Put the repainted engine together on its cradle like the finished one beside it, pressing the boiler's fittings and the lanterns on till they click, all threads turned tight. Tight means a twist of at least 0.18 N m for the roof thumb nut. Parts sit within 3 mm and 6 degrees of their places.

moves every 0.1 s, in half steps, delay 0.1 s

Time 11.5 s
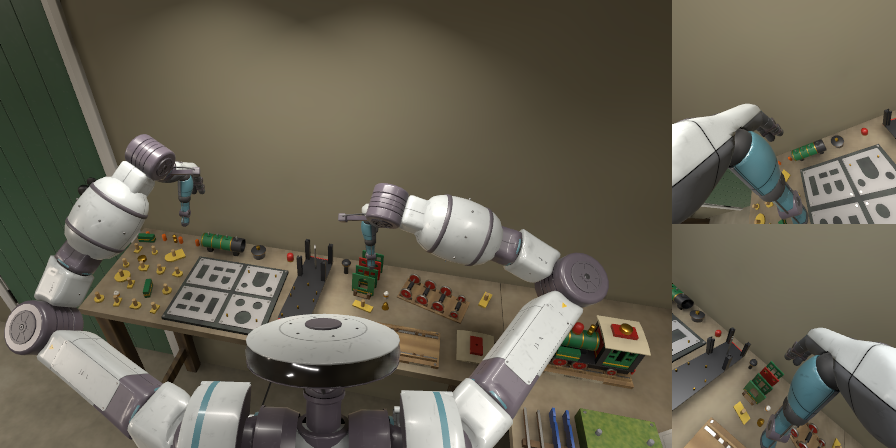C540 R526711482500600501503499600119t521486652i530630654m506630655e632689426 L401696505500600501498501400119t522514652i530370654m506370654e340709409

hold
R500496500e498510506 L500496500
R500484498e492518514 L500484498e508506512
R500470498e488518520 L500470498e514504520
R500458500e486508518 L502458500e516494520
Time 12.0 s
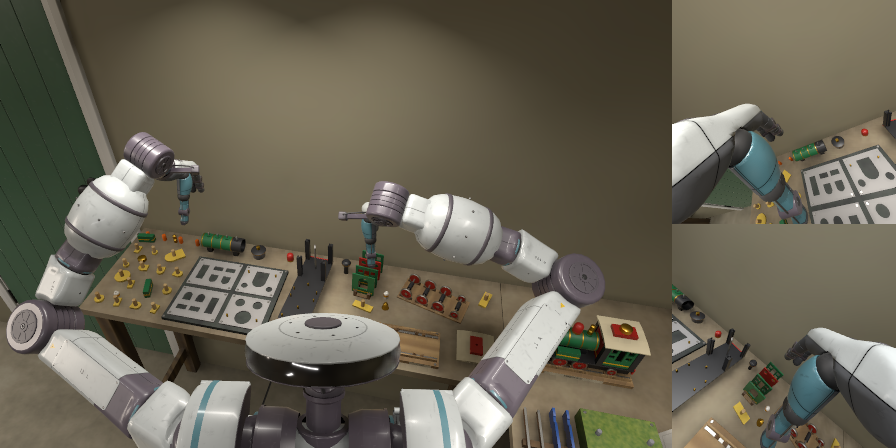C540 R526708482500600501503499600119t521486652i530630654m506630655e631692428 L401692505500600501498501400119t522514652i530370654m506370654e342710411

R500448500e482498518 L500446500e518478520
R498440498e480492518 L500440498500500500500e520472522
R498442500502500500500e482486514 L500442498e518470518
R500450500e486480508 L500450500e514468512
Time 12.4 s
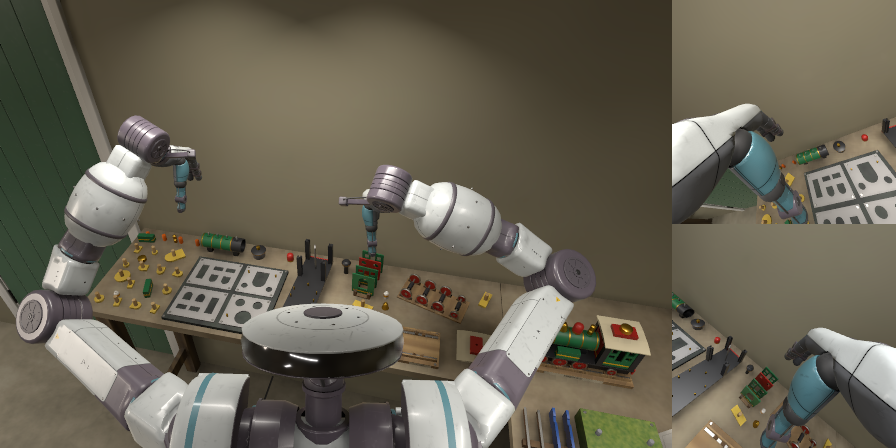C540 R525696482499600501503499600119t521486652i530630654m506630655e627690432 L400680504500600501498501400119t522514652i530370654m506370654e346704415

R500454500e488478506 L500452500e512466510
R500456500e488478506 L502456500e512468508
R500458500e488478504 L500458500e510470506
R500454500e488476506 L500454502e512466508
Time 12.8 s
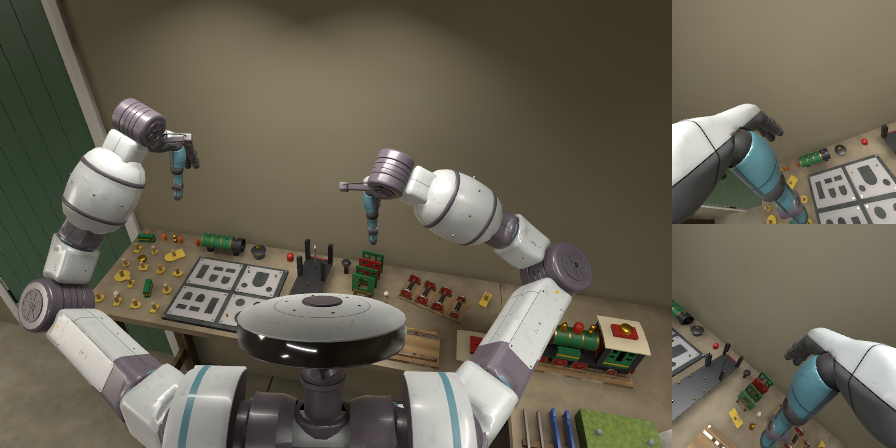C540 R526686482500600502503498600119t521486652i530630654m506630655e625686433 L401671505500600501498501400119t522514652i530370654m506370654e348697417

R500458500e488476504 L500456500e510468506
R500460500e488478504 L502462500e510470506
R500464500e488480504 L500462500e510472504
R500462502e484484506 L500462502e512472506
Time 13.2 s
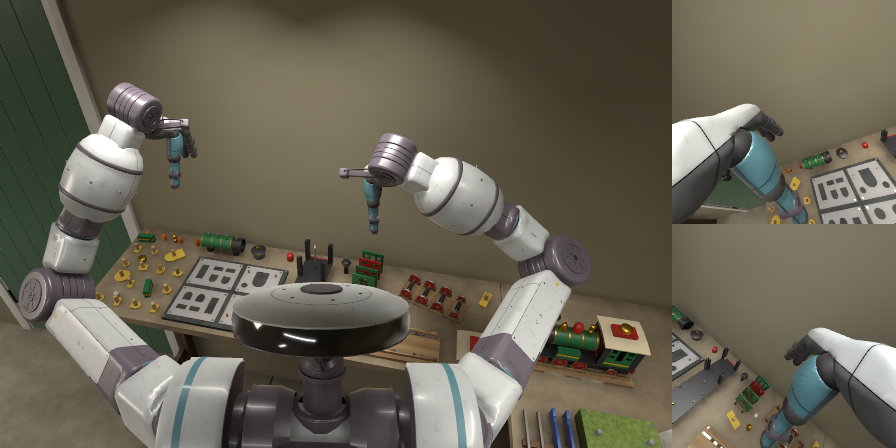C540 R526678482500600502503498600119t521486652i530630654m506630655e622681433 L401662505500600501498501400119t522514652i530370654m506370654e350691418

R500466502e484490504 L500466502e512476506
R500480502e486496504 L500480502e510484502
R498494502498500500500e486510506 L500496502e510498504
R500504502e490516506 L500504502e508506504
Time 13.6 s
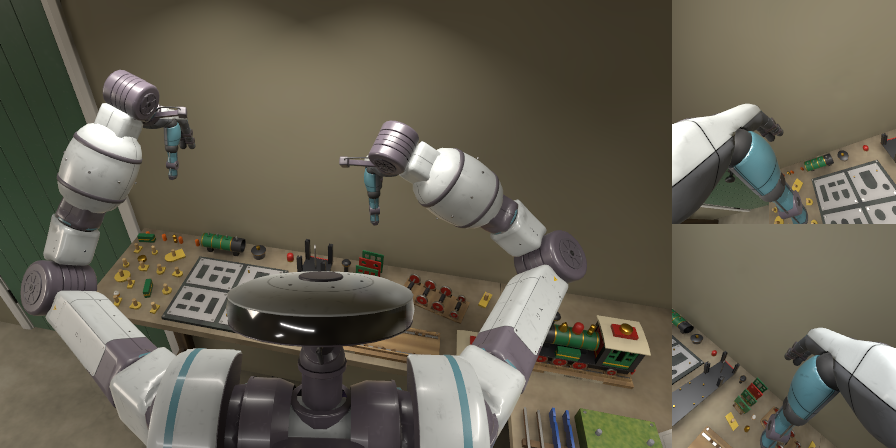C540 R525673482499600501503499600119t521486652i530630654m506630655e620681434 L401658505500600501498501400119t522514652i530370654m506370654e352688419

hold
hold
hold
hold
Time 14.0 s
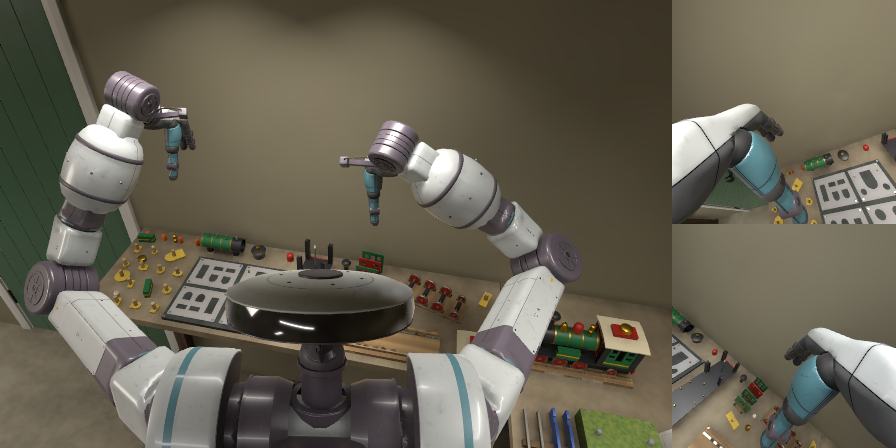C540 R526674482500600501503499600119t521486652i530630654m506630655e619682435 L401658505500600501498501400119t522514652i530370654m506370654e353688419

hold
Li502500500m501500500
Li503500500m502500500
L500500500i503500500m503500500
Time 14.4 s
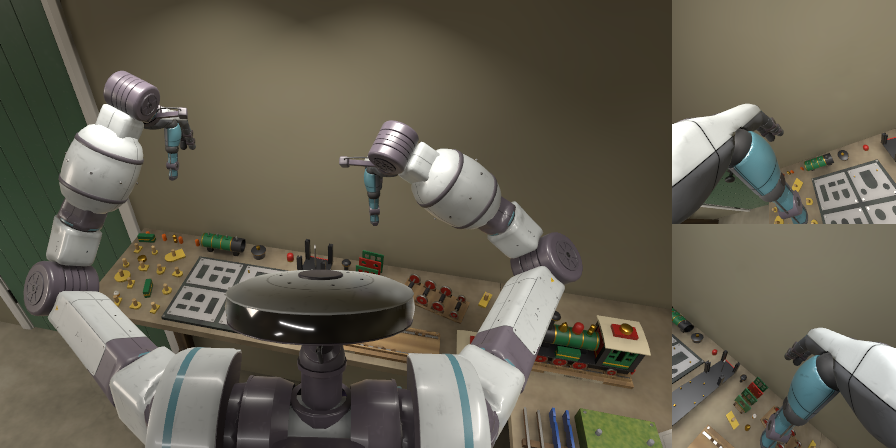C540 R526674482500600501503499600119t521486652i530630654m506630655e619682435 L401658505500600501498501400119t522514652i532371654m507370654e353688419

hold
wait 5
Ri502500500m501500500
Ri503500500m502500500
Ri503500500m503500500
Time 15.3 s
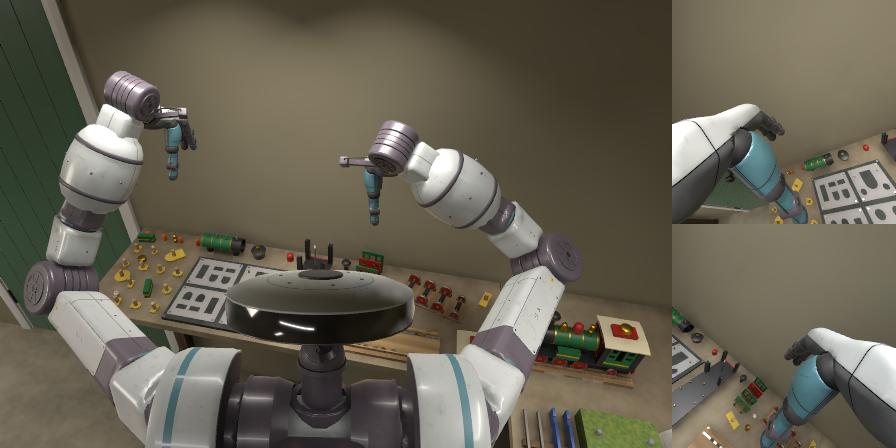C540 R526673482500600501503499600119t521486652i532629654m507630655e619682435 L401658505500600501498501400119t522514652i533371654m509370654e353688419

hold
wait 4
B499502499
B499507497
B498513493
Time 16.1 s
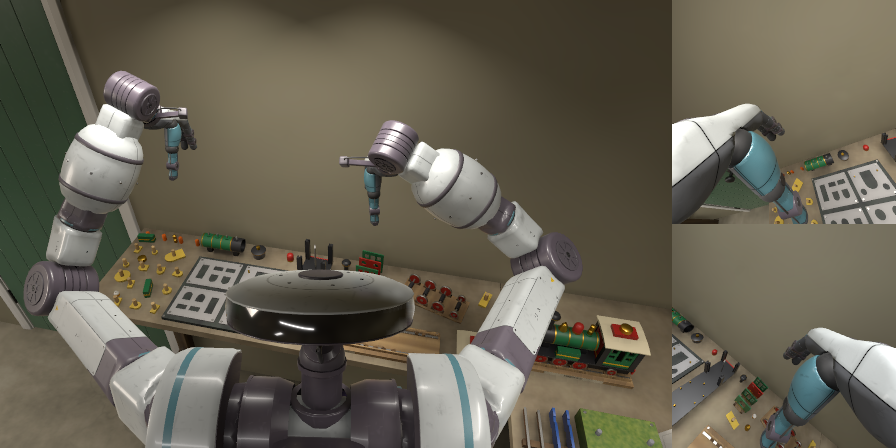C540 R526674482499600501503499600119t521486652i533629654m509630655e618682434 L401658505500600501498501400119t522514652i533371654m509370654e352688419

B496519490
B495524488
B494528487
B494532485
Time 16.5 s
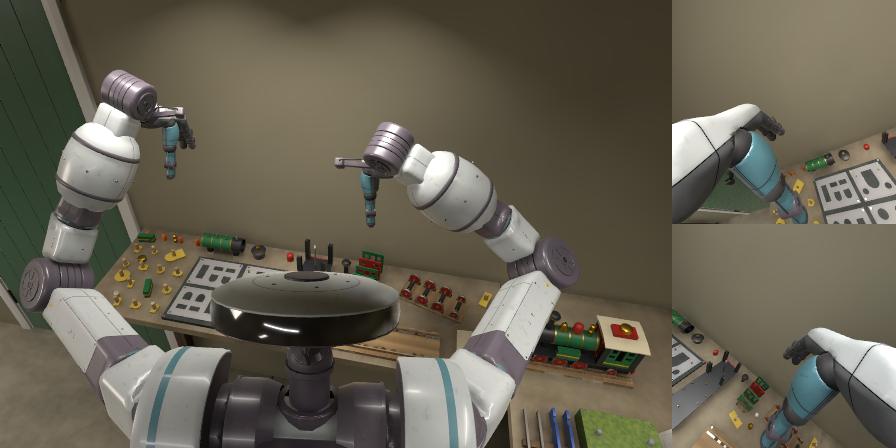C540 R522674480499600501506499600119t521486652i533629654m509630655e613682429 L398658506500600501495501400119t522514652i533371654m509370654e346688422

B493535483
B493537481
B492538480
B492539480
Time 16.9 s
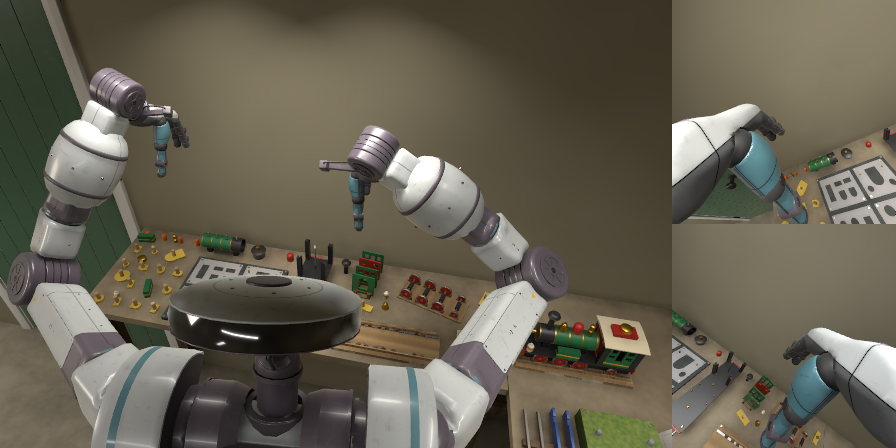C540 R515673476500600501511499599119t521486652i533629654m509630655e603682420 L392658509500600501490501400119t522514652i533371654m509370654e337688427

B493538481
B493537482
B493535483
B494532484
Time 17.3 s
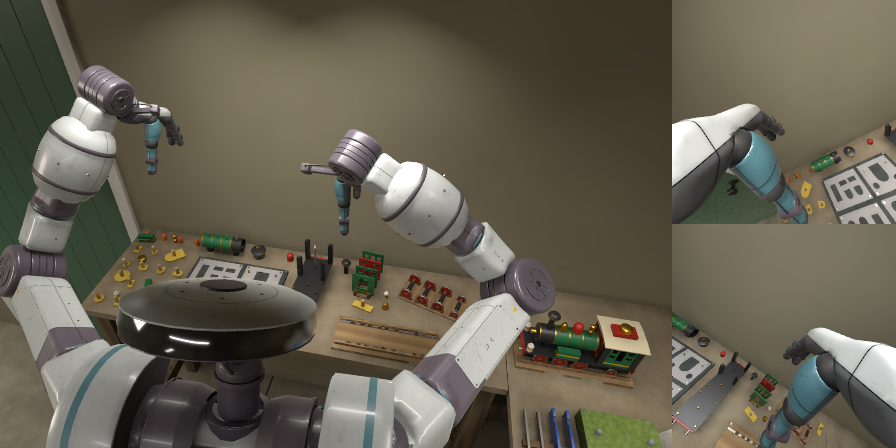C540 R508673472500600501516499599119t521486652i533629654m509630655e593682411 L387658511500600501485501401119t522514652i533371654m509370654e327688433

B495528485
B495524488
B496519490
R502500500 B497513493
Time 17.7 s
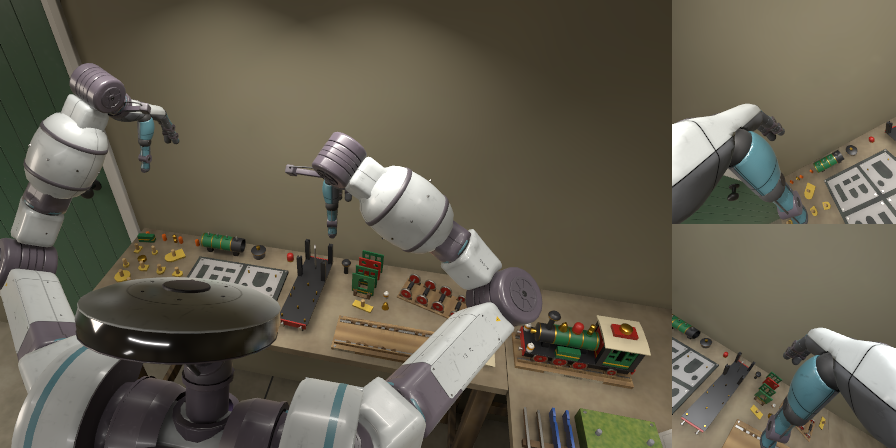C540 R502673470500600501520499598119t521486652i533629654m509630655e586682406 L383658514500600501481501402119t522514652i533371654m509370654e321688437

B498508496
hold
hold
hold
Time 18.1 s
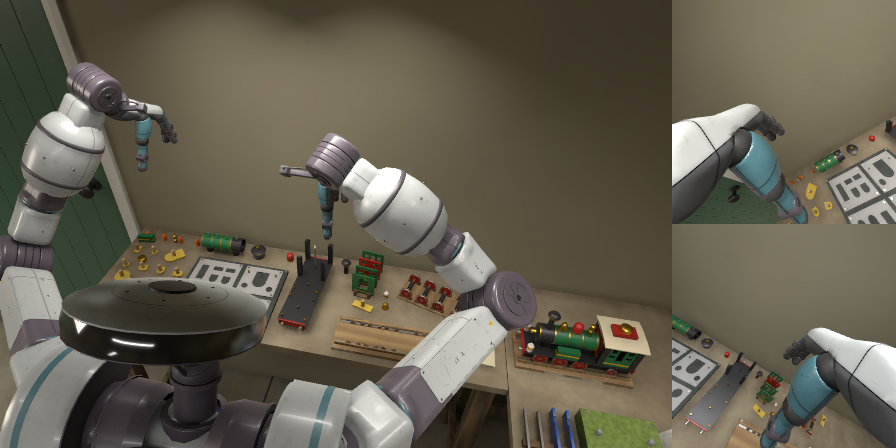C540 R501673469500600501521499598119t521486652i533629654m509630655e584682405 L382658514500600501480501402119t522514652i533371654m509370654e320688438

E496500
E480500
E462500
E455500
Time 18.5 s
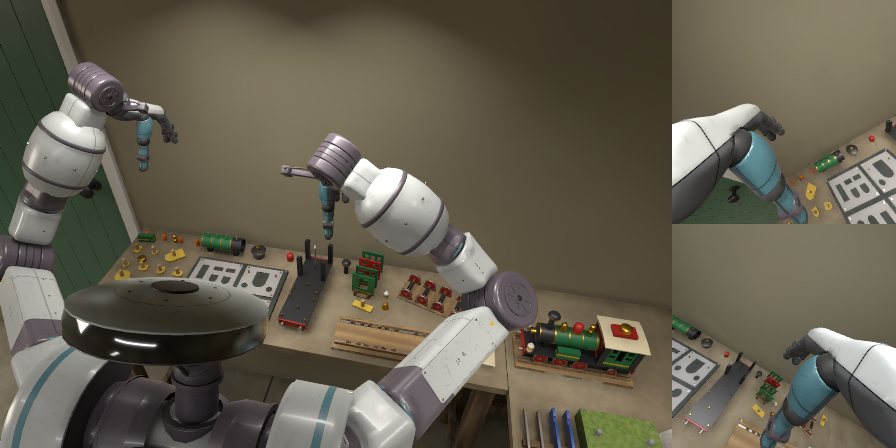C540 R501673469500600501521499598119t521486652i533629654m509630655e584682405 L382658514500600501480501402119t522514652i533371654m509370654e320688438

E466500
hold
hold
hold
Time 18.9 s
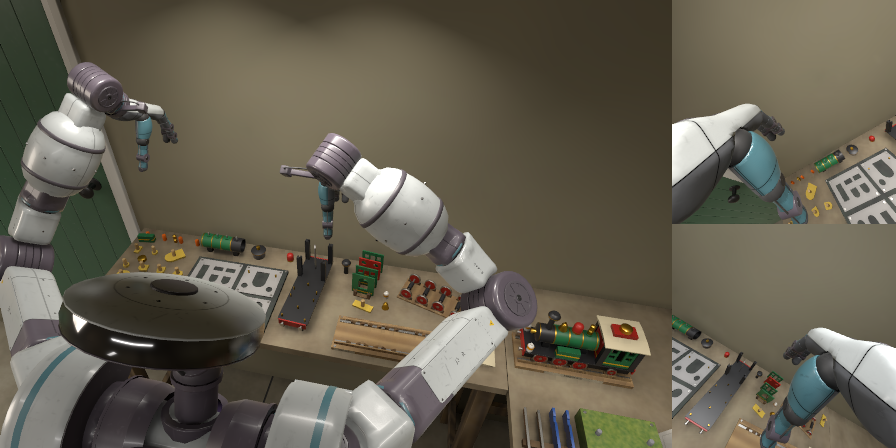C540 R501673469500600501521499598119t521486652i533629654m509630655e584682405 L382658514500600501480501402119t522514652i533371654m509370654e320688438

hold
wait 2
R508506503500498500500t500502501i500495501m500498500e509496490
R514514508500496500500t500505501i500492501m500494500e518496480
R524522512499492498500t500508501i500490500m500491500e529490468
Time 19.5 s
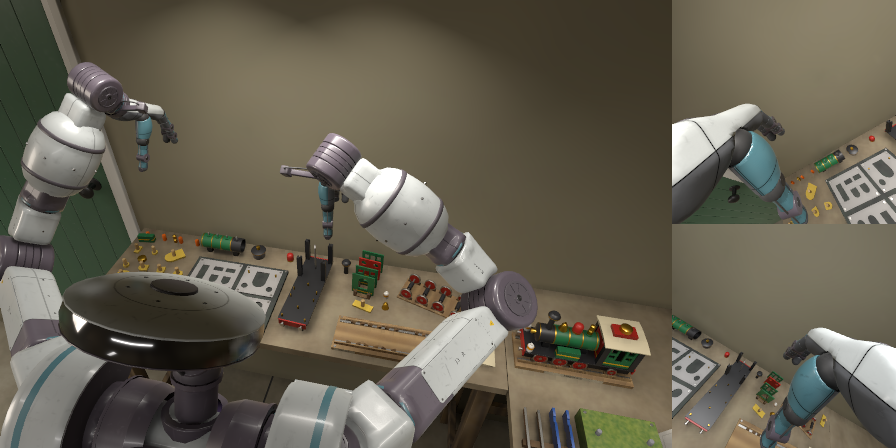C540 R502674470500600501520499598119t521487652i533626654m509629654e586681403 L382658514500600501480501402119t522514652i533371654m509370654e320688438

R529528515499490498500t500510501i500490500m500490500e539484455
R537538518500486500500t500511501i500490500m500490500e545488444
R542546521500484500500i501490500m500489500e540512448
R546552525497480499500i501489500m500489500e534530455
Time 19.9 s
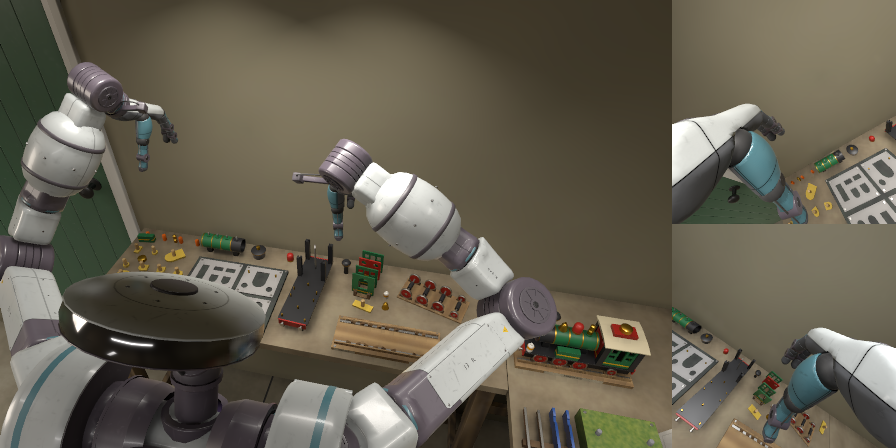C540 R508681473501600500512500599094t522500655i533613655m509616654e594680394 L382658514500600501480501402119t522514652i533371654m509370654e320688438

R549556527497476499500t500502498i500489500m500489500
R549556528497474499500t500505499i500489500m500489500
R548556527499474498500t500509500i500489500m500489500
R548554527499474498500t500510500i500489500m500489500e516542468
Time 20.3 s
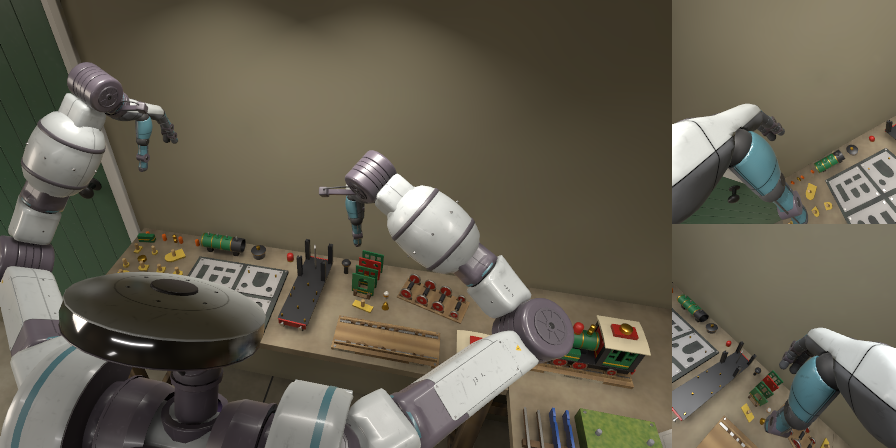C540 R518692478503600498495502600075t522505653i534598655m509602655e599687386 L382658514500600501480501402119t522514652i533371654m509370654e320688438

R548554525497472499500t500511500i500489500m500489500
R547556527497472499500t500510500i500490500m500489500
R547556527497472497500t500510500m500489500
R548556527497470497500t500511500i500495500m500493500
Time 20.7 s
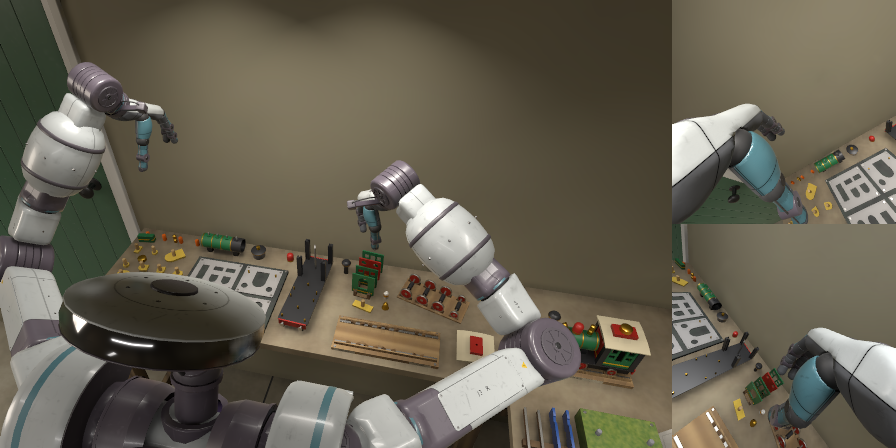C540 R528703484505600497475504597048t522518654i534585655m509588655e601694381 L382658514500600501480501402119t522514652i533371654m509370654e320688438

R548556525497470497500t500511500i500495500m500495500
R548556525497470499500t500511500m500496500
R547556527496470500500t500501500i500499500m500499500
R547554527495470498500t500509498i499495499m500494498
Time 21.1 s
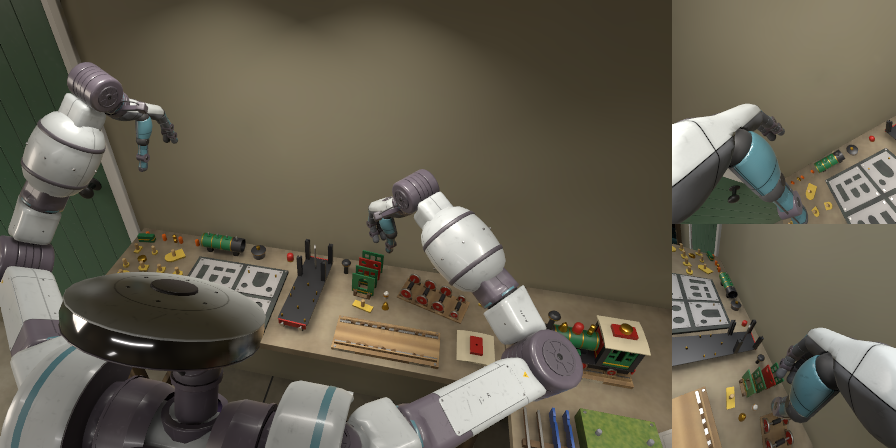C540 R538715489508600496455507589029t522531654i534580655m509581655e602699379 L382658514500600501480501402119t522514652i533371654m509370654e320688438

R547556527497470497500t500502500i499500500m500499500
R544558526497470497500t500505500i500501500
R543560524495472498500t500507498i500498499m500497499e491514510
R540562521495472498500t500501500i501501500m500501500e490512512
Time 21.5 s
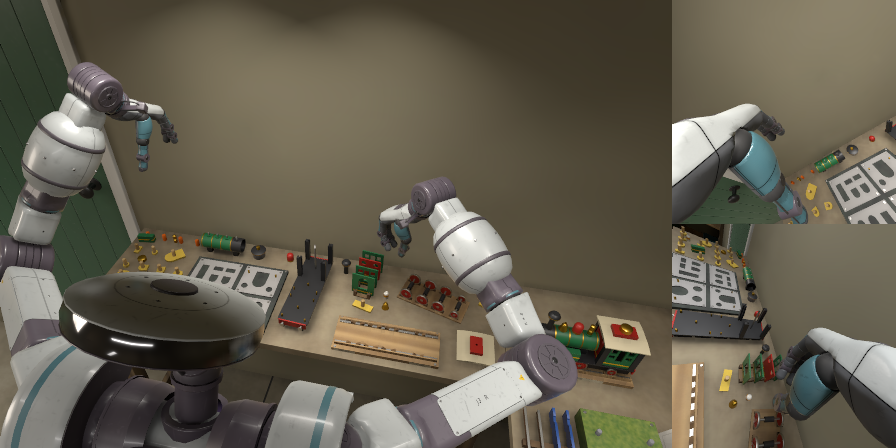C540 R547726494511599494437511577024t522535653i533579654m509579654e600703380 L382658514500600501480501402119t522514652i533371654m509370654e320688438

R540562521495474498500t500500501
R535568519496474500500
R530568518496476500500
R527570515495478498500
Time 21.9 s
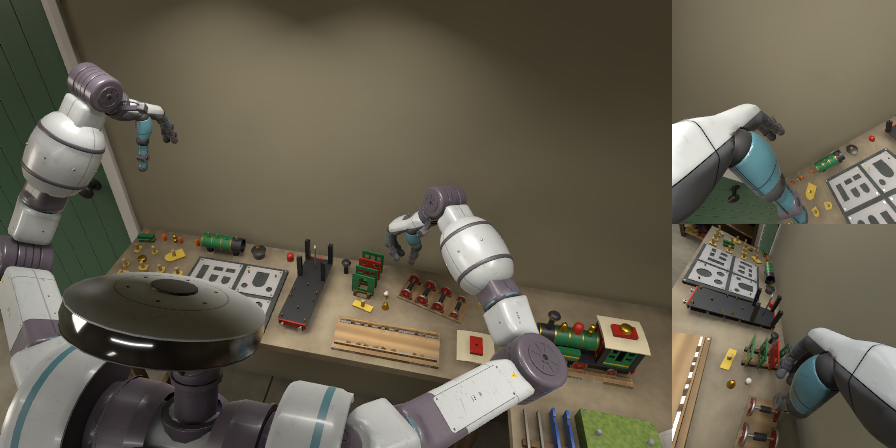C540 R555740498512599493424514563023t522536654i534580654m509580654e597707383 L382658514500600501480501402119t522514652i533371654m509370654e320688438

R522566513497480497500
R516562509497484499500
R510554505497486499500
R503542503497490499500e492508507
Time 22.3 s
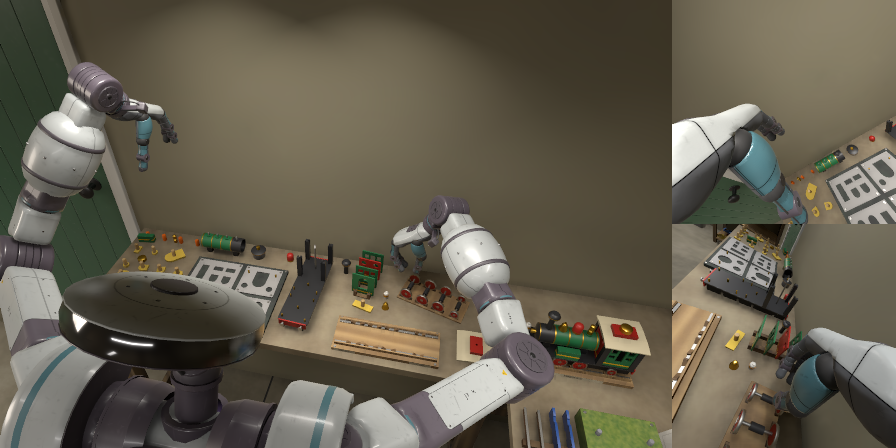C540 R560753501514599492417516553023t522536654i534580654m509580654e594711387 L382658514500600501480501402119t522514652i533371654m509370654e320688438

R501530502499494498500
R502516499
R500508500500498500500
R500502500
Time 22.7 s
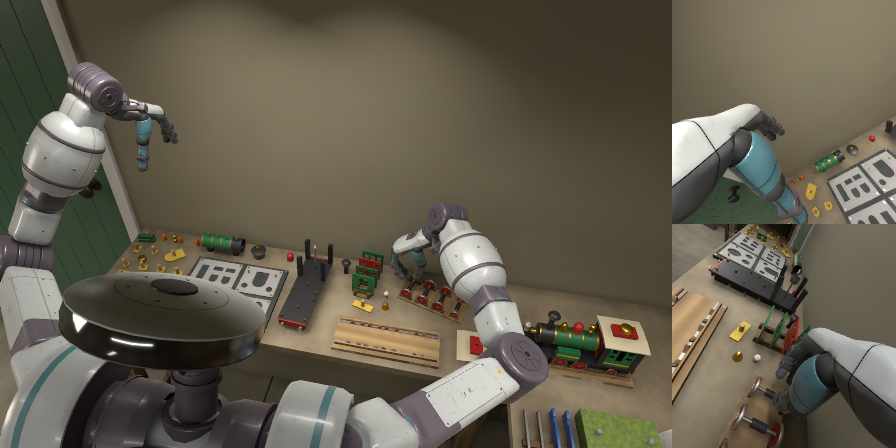C540 R560758501515598492415517549023t522536654i534580654m509580654e593712387 L382658514500600501480501402119t522514652i533371654m509370654e320688438

hold
hold
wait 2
R509504495
R514508491499502498500
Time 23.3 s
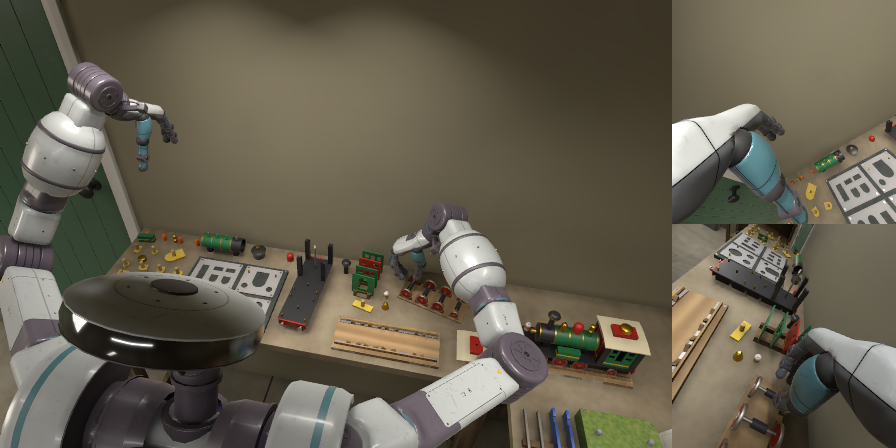C540 R560759501515598492414517548023t522536654i534580654m509580654e593712387 L382658514500600501480501402119t522514652i533371654m509370654e320688438

R512514491
R503518497
R499526498
R498532501
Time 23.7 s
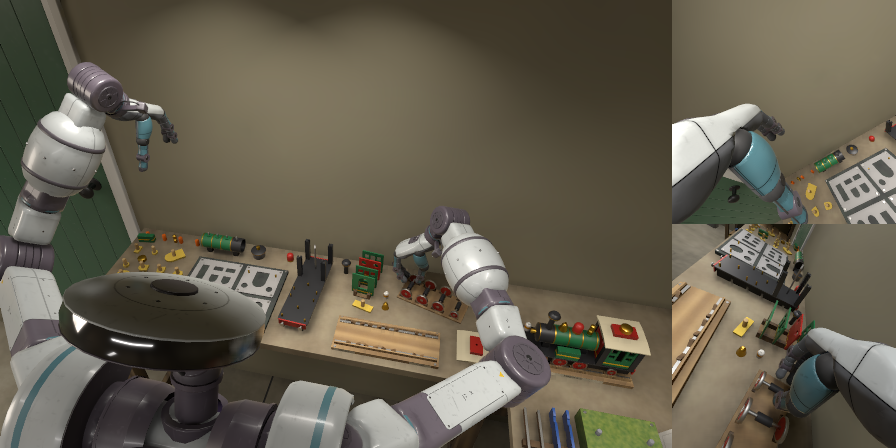C540 R562762499516598491415518549023t522536654i534580654m509580654e594714386 L382658514500600501480501402119t522514652i533371654m509370654e320688438

R500530500
R500524500
R502518499
R500512500
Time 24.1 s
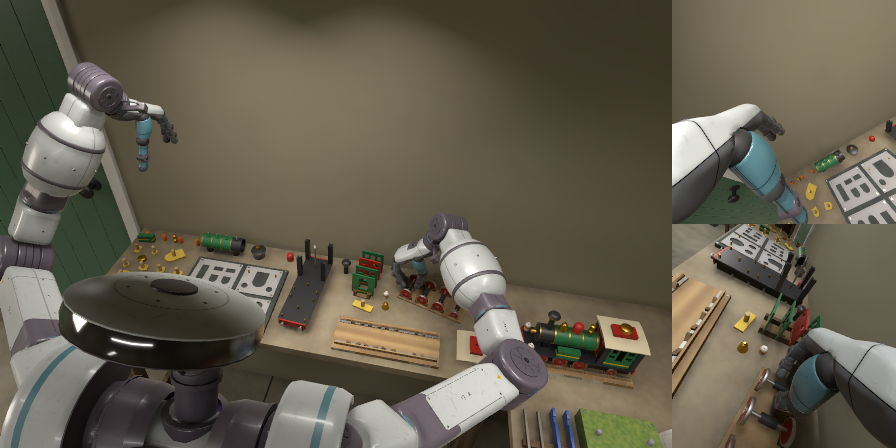C540 R562767500516598491415518549023t522536654i534580654m509580654e593716385 L382658514500600501480501402119t522514652i533371654m509370654e320688438

R500506500
hold
Rt500505499i500497500m500497500
Rt500507499i500495500m500496500
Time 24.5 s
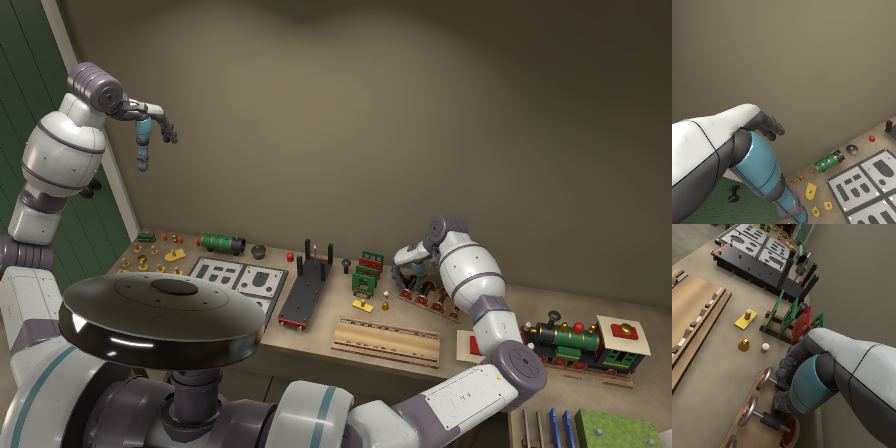C540 R562769499516598491415518549023t522536654i534580654m509580654e593716385 L382658514500600501480501402119t522514652i533371654m509370654e320688438

Rm500496500
Rt500504500i500495500m500496500
Rt500498500i500495500m500496500
Ri500497500m500495500
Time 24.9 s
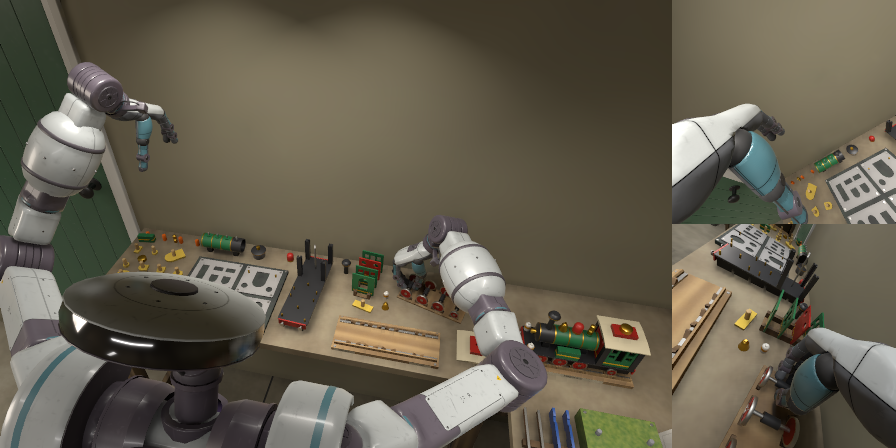C540 R562769499516598491415518549012t522542653i534574655m509575654e593716385 L382658514500600501480501402119t522514652i533371654m509370654e320688438

Rt500502500i499499500m501500500
Rt500509498i499499499m500500499
Rt501513496i499497498m500498498
Rt501512496i499495498m499496498
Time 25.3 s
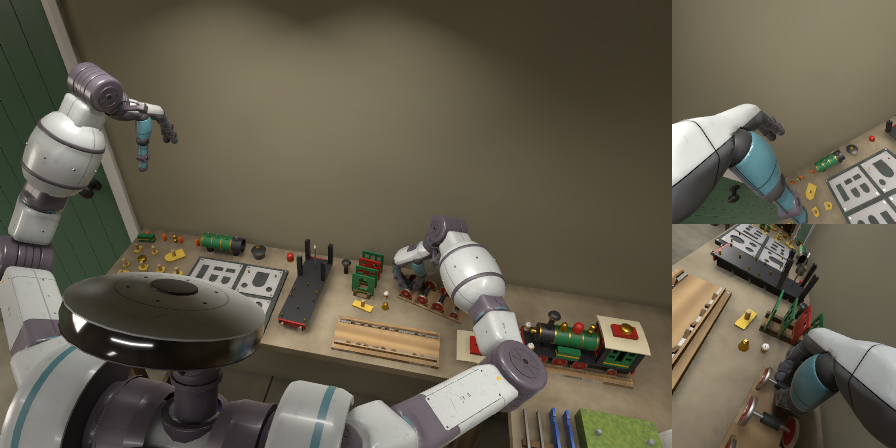C540 R562769499516598491415518549011t521543653i534573655m509574654e593716385 L382658514500600501480501402119t522514652i533371654m509370654e320688438

Rt501510497i499494498m499495498
hold
Rm500495498
hold
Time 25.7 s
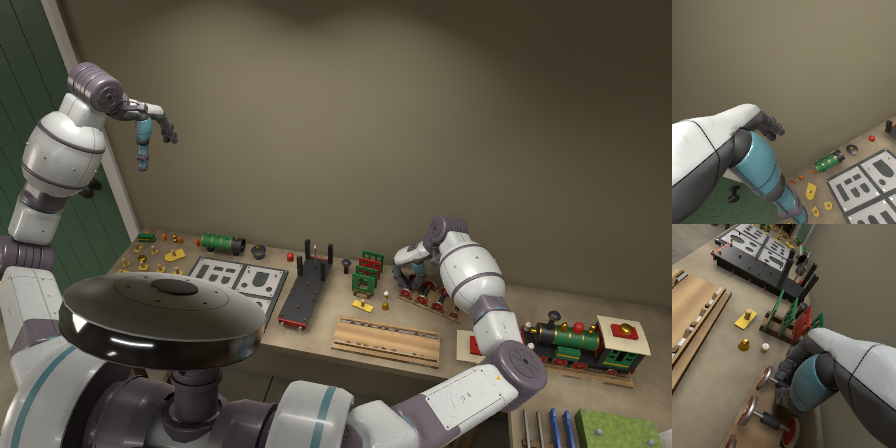C540 R562769499516598491415518549009t521544652i534573654m508574654e593716385 L382658514500600501480501402119t522514652i533371654m509370654e320688438

hold
R500478500
R496454495
R481434473500494500500e518472487
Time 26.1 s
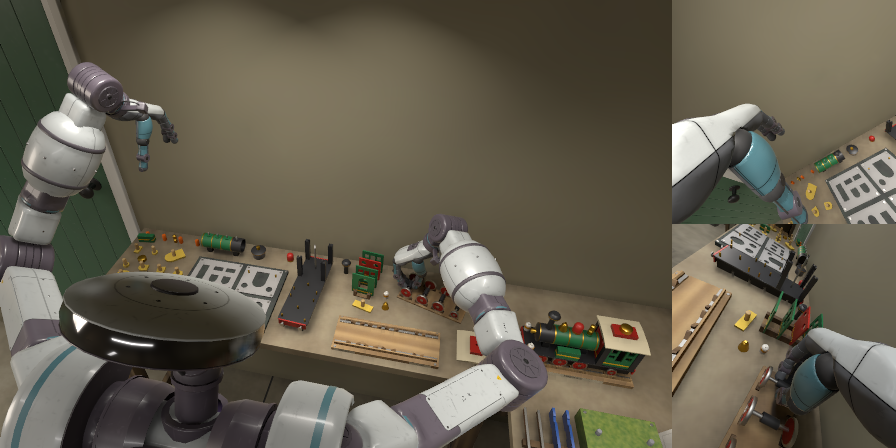C540 R562764499516598491415518549009t521544652i534573654m509574654e593715385 L382658514500600501480501402119t522514652i533371654m509370654e320688438

R460436445500490500500
R441450417500486500500
R430472400498484501500
R425492392498482501500e531498441
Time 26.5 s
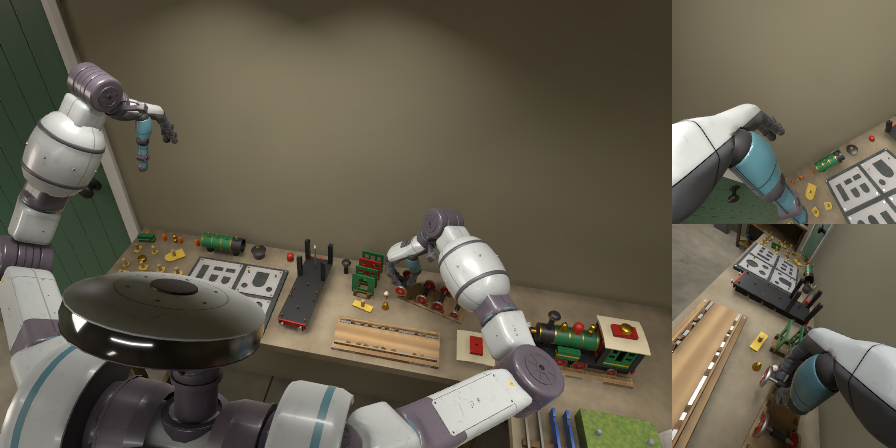C540 R551754485517598493411518541009t521544652i534573654m509574654e600712376 L382658514500600501480501402119t522514652i533371654m509370654e320688438

R419500394498482501500e527498447
R411500399496480501500e519502459
R403502406497480503500e508508476
R396504424497482503500e498512494
